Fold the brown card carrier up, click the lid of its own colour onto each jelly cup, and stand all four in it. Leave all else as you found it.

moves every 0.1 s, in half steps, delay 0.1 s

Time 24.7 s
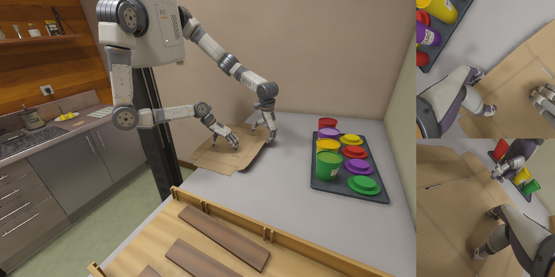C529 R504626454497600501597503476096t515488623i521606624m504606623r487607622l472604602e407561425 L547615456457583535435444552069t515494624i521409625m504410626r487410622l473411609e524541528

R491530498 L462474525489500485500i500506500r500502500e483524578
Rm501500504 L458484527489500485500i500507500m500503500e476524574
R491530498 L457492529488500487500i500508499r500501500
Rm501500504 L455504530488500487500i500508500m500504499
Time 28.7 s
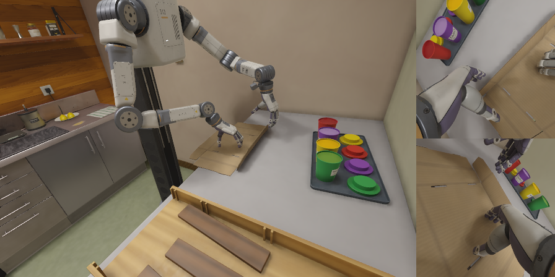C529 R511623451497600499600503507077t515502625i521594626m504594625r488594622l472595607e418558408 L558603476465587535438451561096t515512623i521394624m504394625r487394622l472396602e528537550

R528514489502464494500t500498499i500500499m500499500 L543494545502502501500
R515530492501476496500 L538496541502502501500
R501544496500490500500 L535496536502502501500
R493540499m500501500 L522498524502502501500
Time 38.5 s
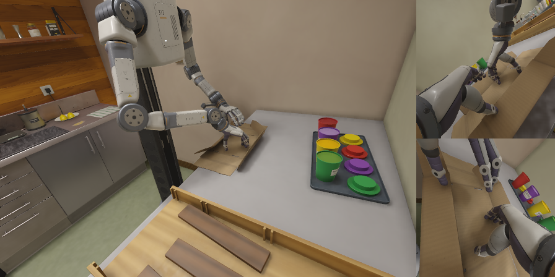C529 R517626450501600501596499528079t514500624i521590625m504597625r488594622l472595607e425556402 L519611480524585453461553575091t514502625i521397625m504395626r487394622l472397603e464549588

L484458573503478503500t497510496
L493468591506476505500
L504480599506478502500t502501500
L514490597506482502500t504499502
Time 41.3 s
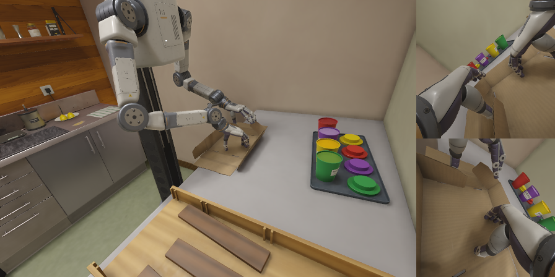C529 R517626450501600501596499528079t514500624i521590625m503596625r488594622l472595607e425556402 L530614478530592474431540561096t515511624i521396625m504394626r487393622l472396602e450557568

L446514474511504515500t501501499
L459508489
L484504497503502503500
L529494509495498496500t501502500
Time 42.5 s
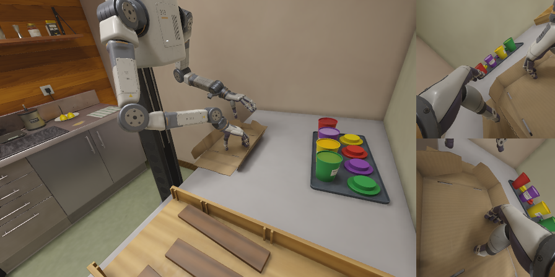C529 R517624450501600500596499528077t515501624i521593625m504595626r488594622l472595607e425556401 L536599492536589470431546556096t515512623i521396625m504394626r487393622l472396602e450551582

R499498502
hold
hold
hold
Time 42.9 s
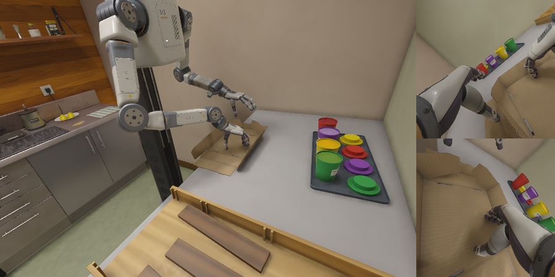C529 R517624450501600500596499528078t515501624i521593625m504593626r488594622l472595607e425556401 L536599492536589471431546556096t515512623i521396625m504394626r487393622l472396602e450551582

hold
L499500502
R497500500 L496500502
L496500502
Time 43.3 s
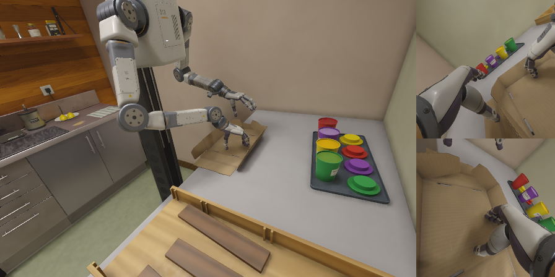C529 R517624450501600500596499528078t515501624i521593625m504593626r488594622l472595607e424556401 L536598492536589471431546556096t515512623i521396625m504394626r487393622l472396602e450551582

hold
hold
R499464502t500498500i500502500m500502500r500502500l500501499 L497510516498500499500t500498501i500502501m500502500r500503500l500502501
R495430503502504501500t501487499i500512499m500513500r500513500l500509495 L494520532497500497500t500488502i500512501m500511500r500512500l500509505
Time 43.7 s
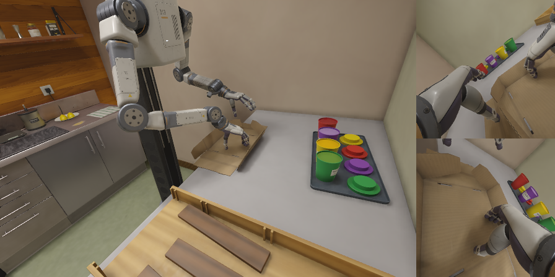C529 R517622450501600500596499528079t514500624i521594625m504594626r488594622l472595607e424556401 L535599493536588470431547556096t515512623i521396625m504395626r487394622l472396603e449550582

R480426514506516502500i500512499 L492526543497498495500t500489501m500511500l500508504
R464454527510530504500 L490526542497498495500t500487500i500510499m500511499r500511500l500507503
R453480536513536503500 L491526545497498495500t500490500i500508500m500512500r500511500l501508503
R453490536515538505500 L491526547495500493500t500488500i500510500m500512500r500511500l500512502
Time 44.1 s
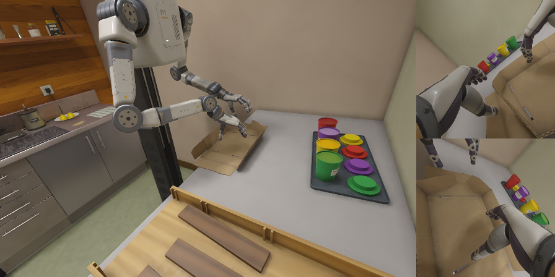C529 R511611454500600506599499513096t515488623i521605624m504606626r487607622l472604602e416557405 L534604501539587469432550554070t515496624i521411626m504410625r488409622l472407608e443548584

R456496536513538506500e442512561 L491530550495498493500t500488500i500511500m500512500r500511500
R456498536513540506500e445508564 L492530549495498493500t500496500i500500499m501500500r500505500
R457498534513540506500e445506566 L492530546495498496500t501484498i500506499m500503499r500506500l500504500
R457498534515538505500 L492530543497498495500t500497500i500503500m500504500
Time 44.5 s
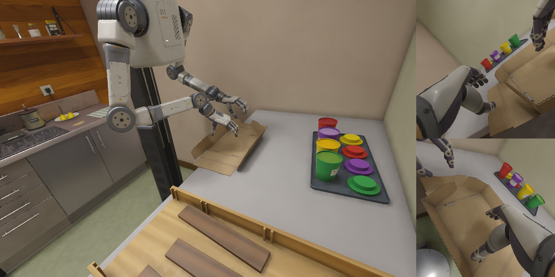C529 R503611461499599516599503487096t516488623i521605624m504606626r488607622l472604602e405559417 L532609510543584466434555552051t515484624i521419625m504418625r488420622l472418609e438546584

R460498531513538503500 L492532543497498495500m500505500
R461506530512538505500 L493532539495498493500
R469538524510530504500 L494532534
R476574519507520504500 L496534529495498496500
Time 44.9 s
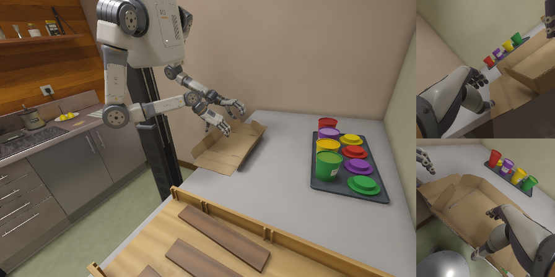C529 R496612468502597524593507463096t516488623i521605624m504606626r488607622l472604602e396558431 L531615518546581464436559549046t515483625i521423625m504422625r488422622l472420609e435546582

R479588509506508508500 L500534518497498495500
R482578503507500514500 L501536511497496495500
R485548490505484512500 L502534507498496496500
R482532484502470510500 L503532505497496497500
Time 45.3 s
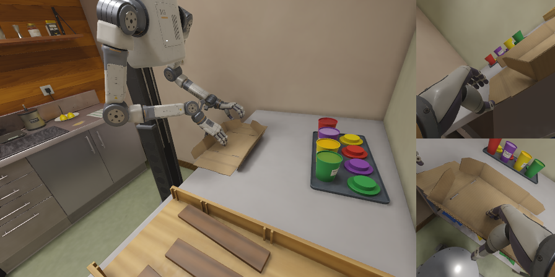C529 R493623468499596527592511463096t516488623i521605624m505606624r489607621l472604602e396558431 L531621521550579463437562547046t515483625i521423625m504422625r488422622l472420609e435548577

R483532480502460510500m499501501e530500407 L509528502497498497500
R486530477502456513500e538496401 L514524496498498499500
R487528475504456514500m498500502r498500500 L514522496498498499500
R488528474505456515500r497501500 L515520495498496499500
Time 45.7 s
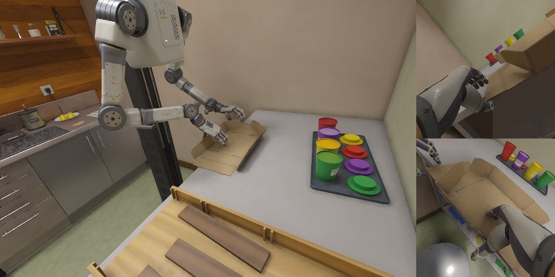C529 R491624465494597523599509488096t516488623i521605624m506607624r489605622l472604602e399557416 L532626521552577463437564545046t515483625i521423625m504422625r488422622l472420609e437551574

R488528474504456517500m497500502 L515516495
R489528472503456515500t499500500r497503500 L516512490500496500500
R491530471501456517500m497499502r497504500 L519508490
R494530471501460517500m497498502r497505500 L519508490502496501500
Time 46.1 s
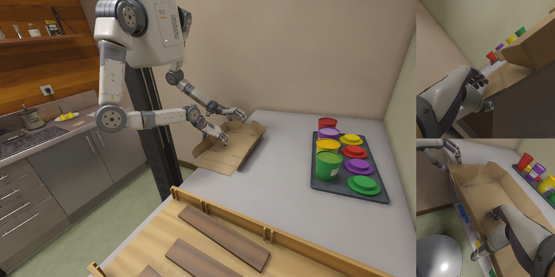C529 R490624461488597521598509515096t516487623i521605624m505608625r488603622l472604602e406553401 L535628520553576464437565543046t515483625i521423625m504422625r488422622l472420609e439553570

R494530476501472517500
Rt498501500m497497502r496507499
Rr496508498 L504502498
Rr496509498
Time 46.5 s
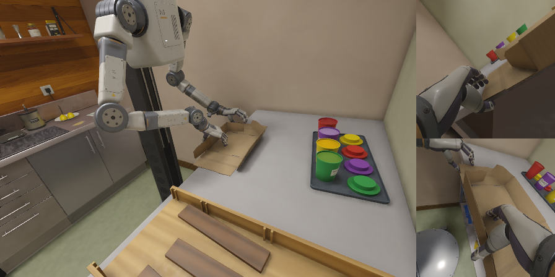C529 R490623459486597520596509527096t515488623i521605624m505609625r489603623l472604602e410551395 L536629520554577465436564542046t515483625i521423625m504422625r488422622l472420609e440554569

R494530492m496496502r495510498
Rm496496502
Rm496496503
Rr500501500 L505500497
